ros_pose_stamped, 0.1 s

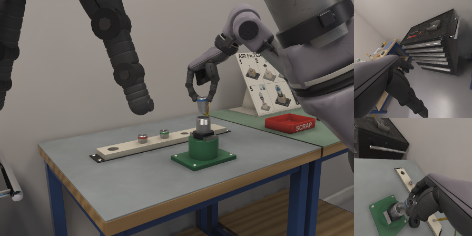R 479 -381 178, 1 -1 -100, 94 -34 1, 23, tips 14 26 124, 22 65 126, 5 63 125, -12 42 56, -28 40 51. L 560 273 291, 0 0 -100, -100 0 0, 96, tips 15 12 123, 26 -105 124, 5 -106 125, -16 -106 122, -40 -102 103. Base. Camera 451 490 330, 11 -97 -23, -99 -11 -2
right_pose: {position: {x: 0.4794, y: -0.3805, z: 0.1783}, orientation: {x: 0.819, y: 0.573, z: 0.002, w: 0.005}}
right_gripper: {position: 0.0230}
right_thumb: {thumb_x: 0.0144, thumb_y: 0.0260, thumb_z: 0.1243}
right_index: {index_x: 0.0221, index_y: 0.0651, index_z: 0.1260}
right_middle: {middle_x: 0.0050, middle_y: 0.0630, middle_z: 0.1252}
right_ring: {ring_x: -0.0117, ring_y: 0.0419, ring_z: 0.0562}
right_little: {little_x: -0.0277, little_y: 0.0400, little_z: 0.0511}
left_pose: {position: {x: 0.5600, y: 0.2725, z: 0.2914}, orientation: {x: 0.707, y: -0.707, z: 0.000, w: 0.000}}
left_gripper: {position: 0.0960}
left_thumb: {thumb_x: 0.0150, thumb_y: 0.0120, thumb_z: 0.1231}
left_index: {index_x: 0.0259, index_y: -0.1054, index_z: 0.1244}
left_middle: {middle_x: 0.0050, middle_y: -0.1062, middle_z: 0.1253}
left_ring: {ring_x: -0.0161, ring_y: -0.1063, ring_z: 0.1217}
left_little: {little_x: -0.0397, little_y: -0.1020, little_z: 0.1032}
base: {forward: 0.0000, left: 0.0000, turn_left: 0.000}

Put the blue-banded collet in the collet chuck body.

right_pose: {position: {x: 0.4754, y: -0.3754, z: 0.1713}, orientation: {x: 0.819, y: 0.574, z: -0.001, w: 0.001}}
right_gripper: {position: 0.0082}
right_thumb: {thumb_x: 0.0164, thumb_y: 0.0436, thumb_z: 0.1194}
right_index: {index_x: 0.0211, index_y: 0.0542, index_z: 0.1230}
right_middle: {middle_x: 0.0050, middle_y: 0.0560, middle_z: 0.1223}
right_ring: {ring_x: -0.0116, ring_y: 0.0420, ring_z: 0.0561}
right_little: {little_x: -0.0275, little_y: 0.0401, little_z: 0.0511}
left_pose: {position: {x: 0.5602, y: 0.2718, z: 0.2913}, orientation: {x: 0.707, y: -0.707, z: 0.000, w: 0.000}}
